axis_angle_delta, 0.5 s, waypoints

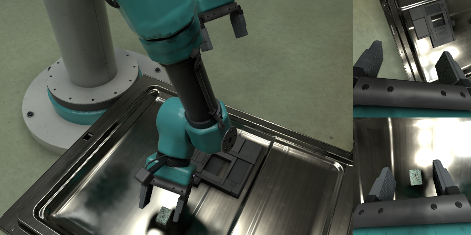R 436 -432 64, -2 -61 -79, -100 4 -1, 66. L 454 -60 244, 50 -38 -78, -61 -80 0, 94. Camera 578 -712 681, -24 63 -74, 94 34 -1

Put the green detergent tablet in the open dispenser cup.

right position: -0.1 0.1 -4.0; rotation: -0.97 0.03 -0.24 2.1; gripper: 4.2
